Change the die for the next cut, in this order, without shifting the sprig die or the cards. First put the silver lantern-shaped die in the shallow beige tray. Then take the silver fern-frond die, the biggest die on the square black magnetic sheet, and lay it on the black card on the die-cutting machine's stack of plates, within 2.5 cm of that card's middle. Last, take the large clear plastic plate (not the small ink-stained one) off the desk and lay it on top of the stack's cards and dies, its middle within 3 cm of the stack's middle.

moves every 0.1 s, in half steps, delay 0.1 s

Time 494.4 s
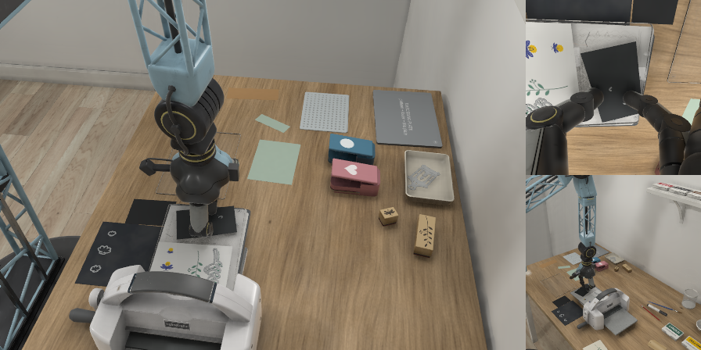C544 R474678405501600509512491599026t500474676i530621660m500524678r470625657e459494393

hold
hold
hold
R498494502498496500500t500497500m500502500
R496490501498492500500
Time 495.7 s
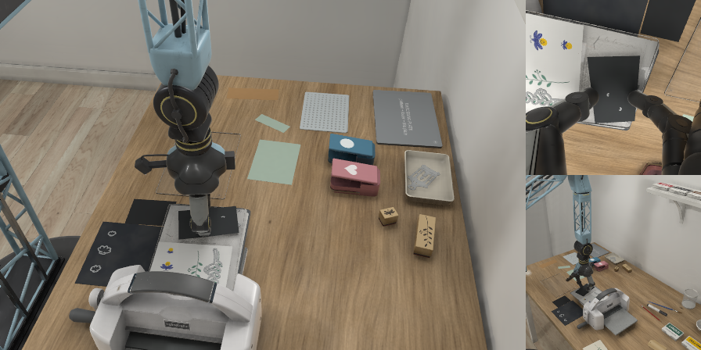C544 R471676407500600501493499600040t500467676i530621660m500531678r470625657e461492405

hold
hold
R500500500
hold
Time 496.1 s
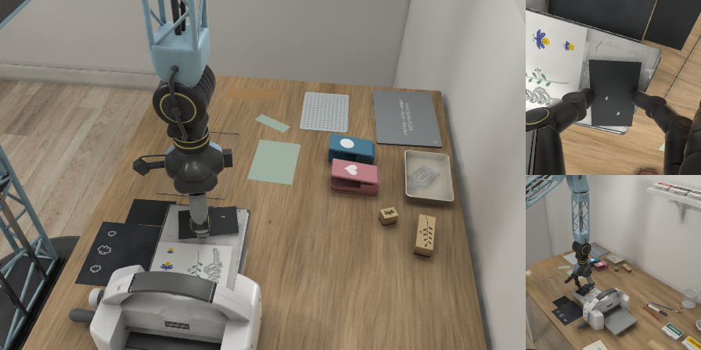C544 R470677407500600499488501599049t500463676i530621660m500535678r470625657e463493410

hold
R500500500
hold
hold
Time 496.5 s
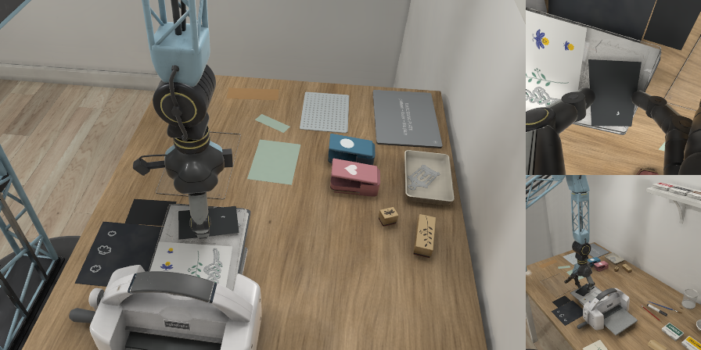C544 R470677407500600499488501599050t500463676i530621660m500535678r470625657e463493411

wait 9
R500502500
R500504502
hold
hold
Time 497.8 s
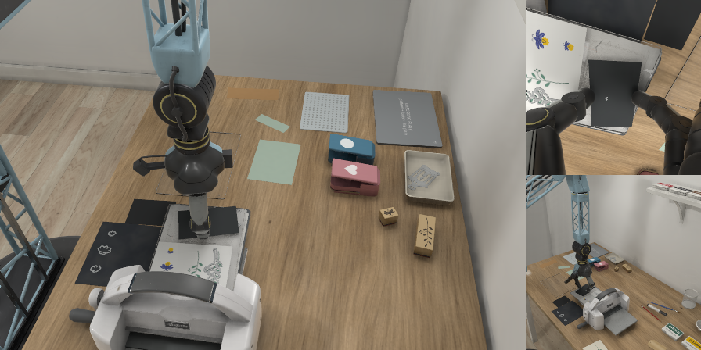C544 R470678407500600499488501599050t500463676i530621660m500535678r470625657e463494411

R500500500
R500502500
hold
hold
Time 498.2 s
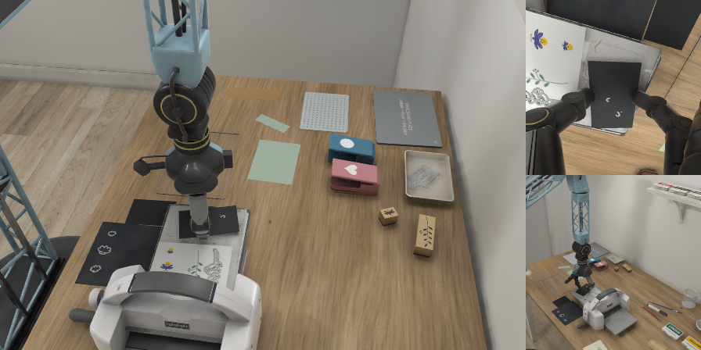C544 R471678407500600499488501599050t500463676i530621660m500535678r470625657e464494411

hold
hold
hold
hold
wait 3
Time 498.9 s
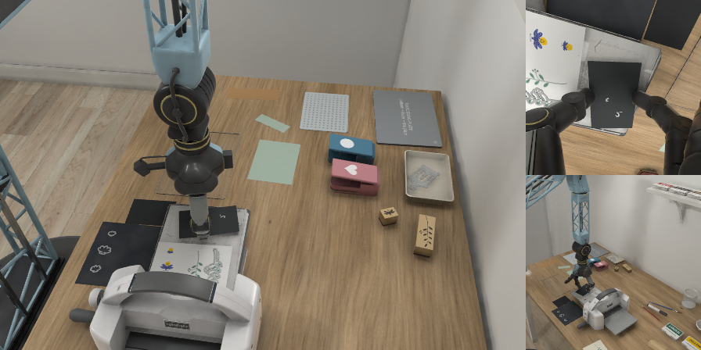C544 R471678407500600499488501599049t500463676i530621660m500535678r470625657e464494411

hold
hold
R498502500
Rt500503500i500504496m500497500
Rt500505500m500495500
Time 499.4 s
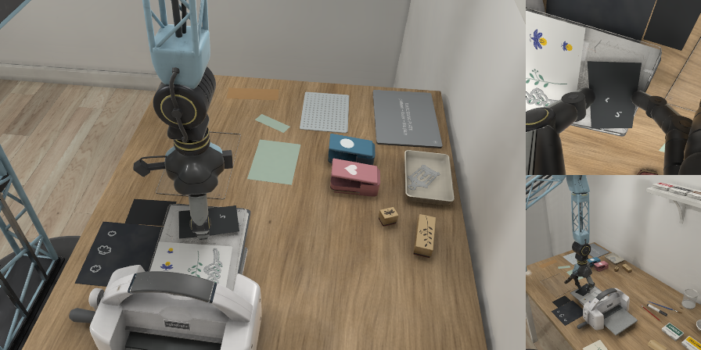C544 R470678407500600499488501599049t500463676i530621660m500535678r470625657e464494411

Rt500505500m500495500
Rt500505500i500504496m500495500
Rt500506500m500495500
Rm500494500
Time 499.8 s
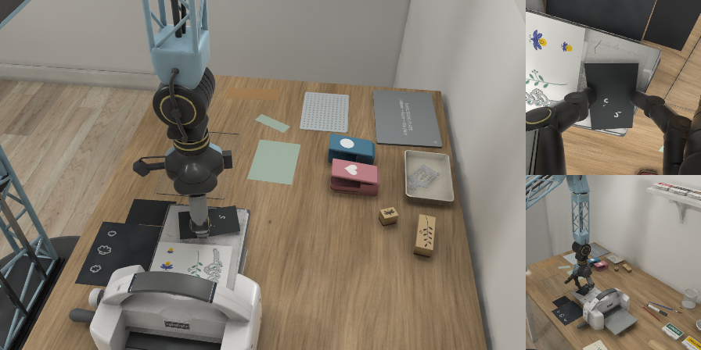C544 R470678407500600499488501599043t500466676i530620661m500533679r470625657e464494410

Rt500503499m500496499
Rt500506498i500502498m500492498r500496504
Rt500507498i500498502m500491498r500493506
Ri500496503m500492498r500493506
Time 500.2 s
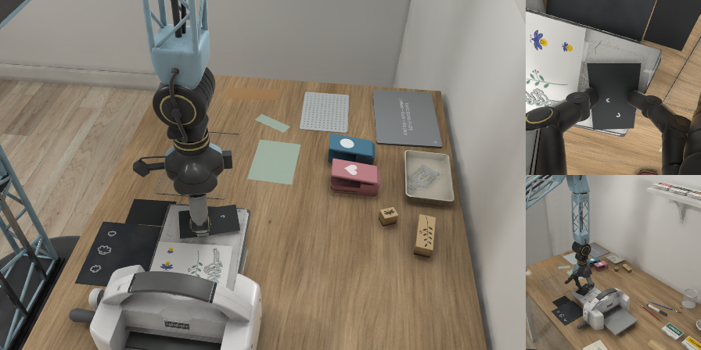C544 R470678407500600499488501599035t500469676i530619662m500527677r470623658e464494410

Rt500505499i500495503r500492506
Ri500496503r500492506
Rt500502500i500494504r500492506
Rm500501501r500494504
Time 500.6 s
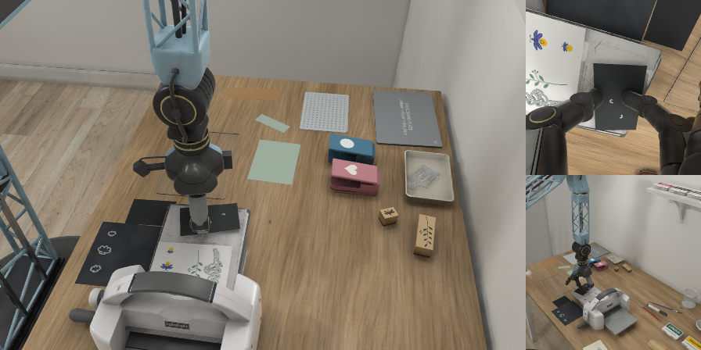C544 R470678407500600499488501599023t500475675i530613666m500521676r470613666e464494411

Rt500500501i500499500m500502501r500498501
Ri500502498r500502498
Ri500505496r500506496
Ri500506496m500501501r500507495
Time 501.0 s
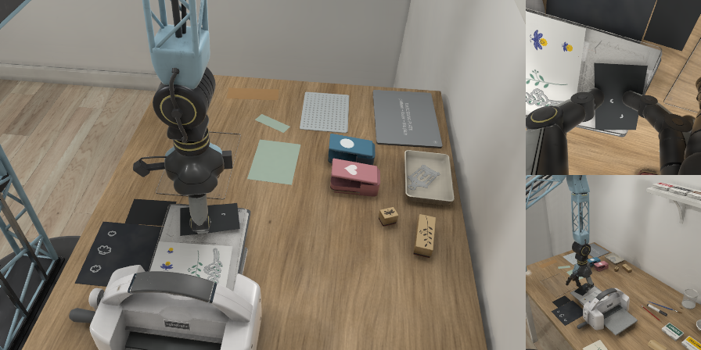C544 R470678407500600499488501599024t500475675i530611667m500522677r470611668e464494411

Ri500506496r500506496
Ri500505496r500505496
R500502500i500504497r500504497
hold
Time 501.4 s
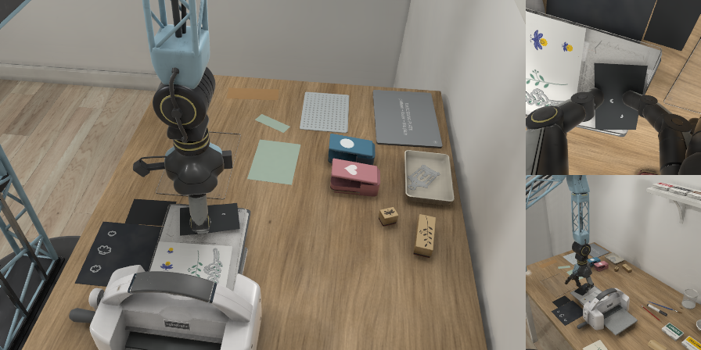C544 R470678407500600499488501599024t500475676i530618662m500523677r470618662e464494411

Ri500503498r500502498
R496500497r500502499
R493500495i500501499
R491502495
R491502495
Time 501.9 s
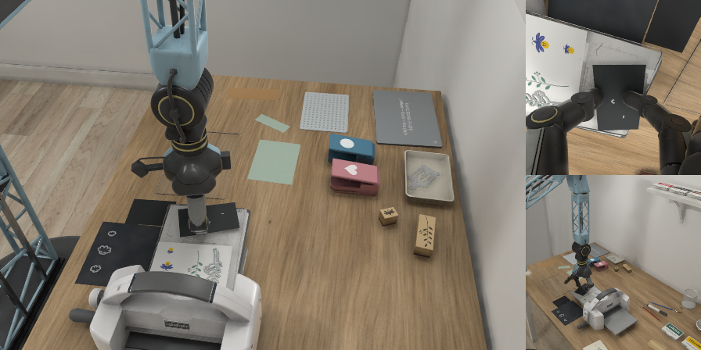C544 R469678406500600499488501599024t500475676i530621660m500523677r470622660e464494410

R493500495i500501499
R493500495r500500499
R492502497
R494502497r500501499
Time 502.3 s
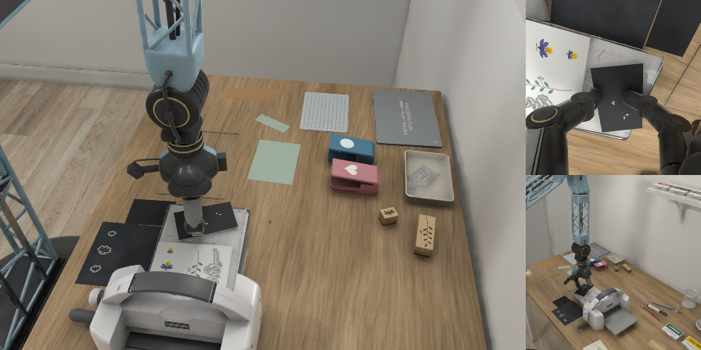C544 R468678405500600499488501599025t500475676i530622659m500523677r470621660e463494409

hold
hold
hold
R506492501502500500500
R514484504504502501500i500501499r500501499
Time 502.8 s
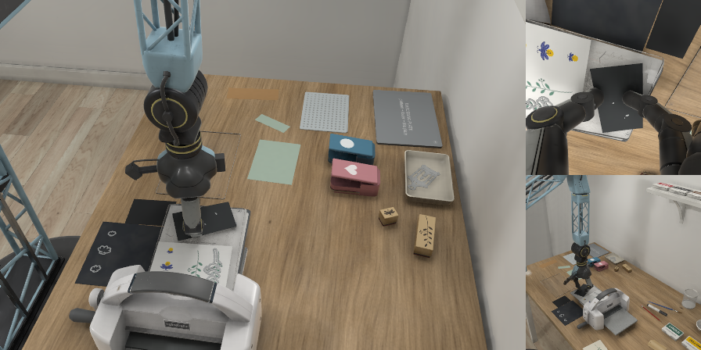C544 R467678405500600499488501599024t500475676i530622659m500523677r470622659e463494408

R533486507506504499500t500499500i500502498m500501500r500502499
R549494511510506499500i500502498r500502498
R561498515512508500500
R561496513512508502500
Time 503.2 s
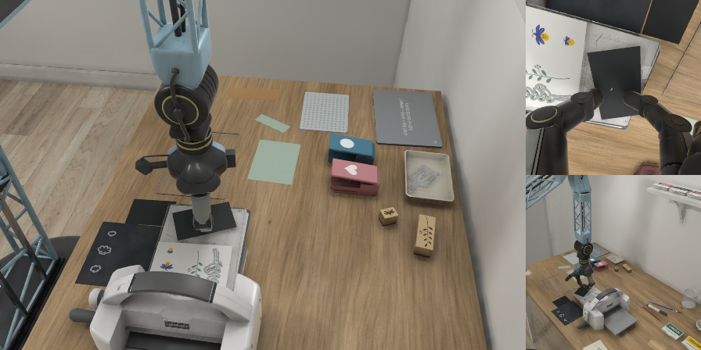C544 R474676407500600503491497600026t500475676i530624658m500524678r470624657e461492403

R561496515512506502500
R557498512512506500500
R539504508510506499500
R521508505
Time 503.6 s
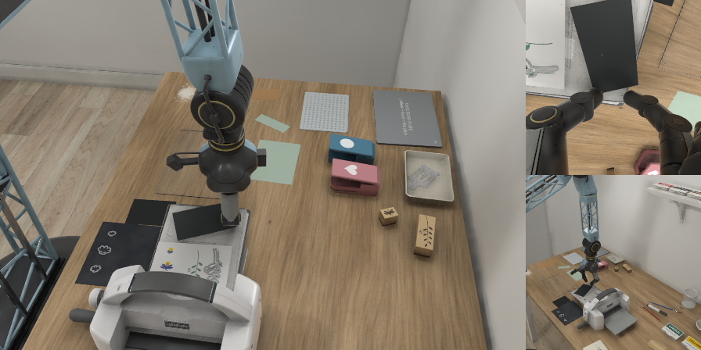C544 R486675410499599511496489599026t500474676i530624657m500524678r470624657e460495395

R510508503
R504504503502500498500
hold
hold
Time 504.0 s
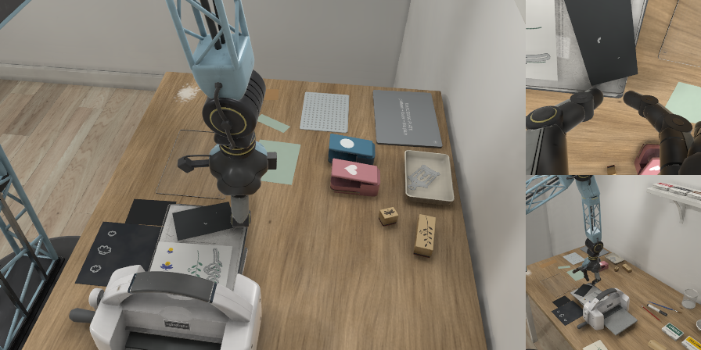C544 R489677411500599514497486599026t500474676i530624657m500524678r470624657e460497392

hold
hold
hold
hold
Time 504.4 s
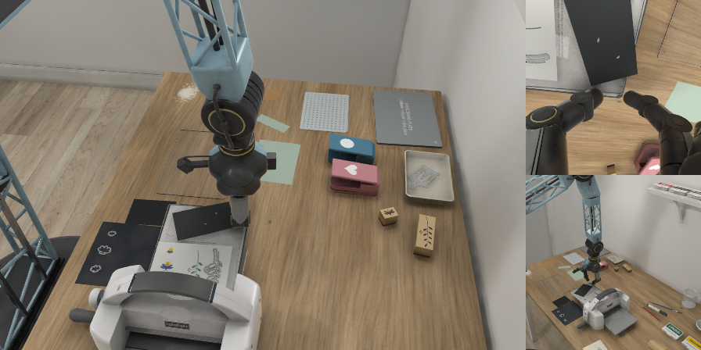C544 R489677411500599514497486599026t500474676i530624657m500524678r470624657e459497391

hold
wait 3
R498500500
hold
R498502500
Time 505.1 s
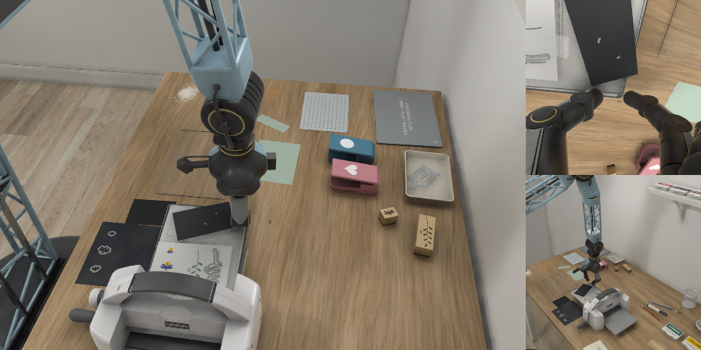C544 R489677411500599514497486599026t500474676i530624657m500524678r470624657e459497391

hold
hold
hold
R498500500
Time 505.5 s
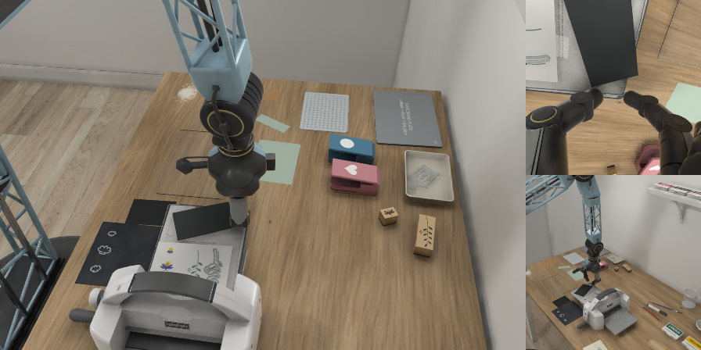C544 R489677411500599514497486599026t500474676i530624657m500524678r470624657e459497391

R498502500
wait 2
R500500500
hold
R500502500
hold
R500500500
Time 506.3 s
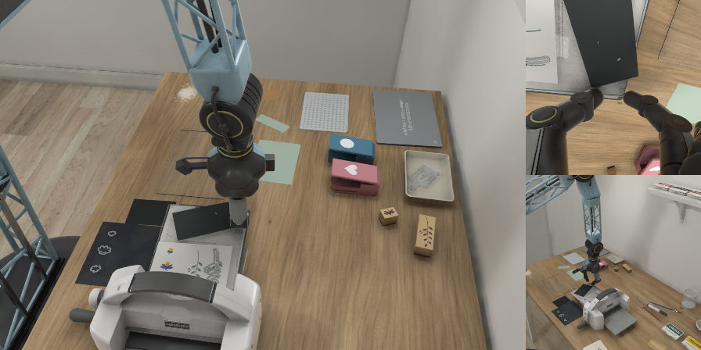C544 R489677411500599514497486599026t500474675i530624657m500524678r470624657e460498391

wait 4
Rt500499501
hold
R498500500
R494500499
R490500499t500499500
R486500498
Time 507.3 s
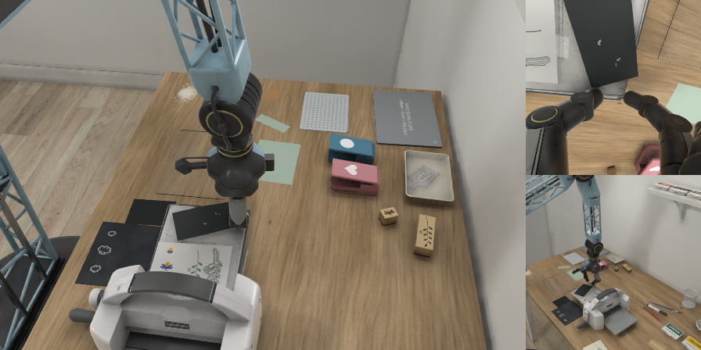C544 R488677411500599514497486599026t500474676i530624657m500524678r470624657e459497391

R484500498t500499500
R484500498
R486500498
R486502496
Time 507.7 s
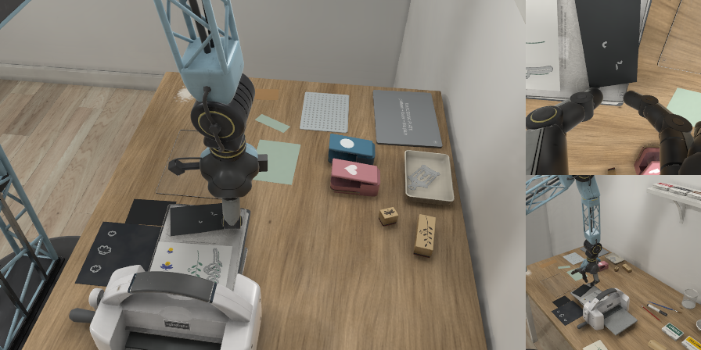C544 R485677410500599514497486599027t500474676i530624657m500524678r470624657e459497390

R490502499
R492500499
hold
hold
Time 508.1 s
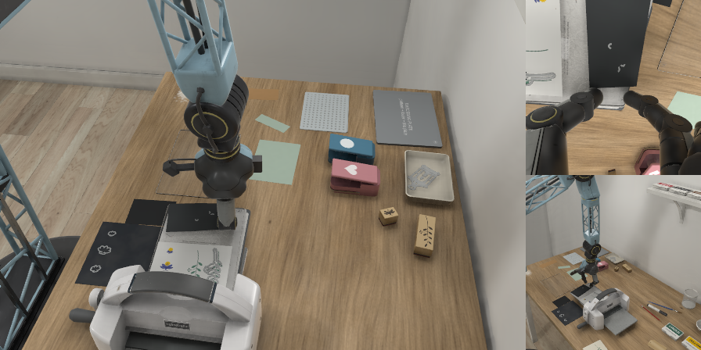C544 R483677410500599514497486599027t500474676i530624657m500524678r470624657e458496389

hold
hold
hold
hold
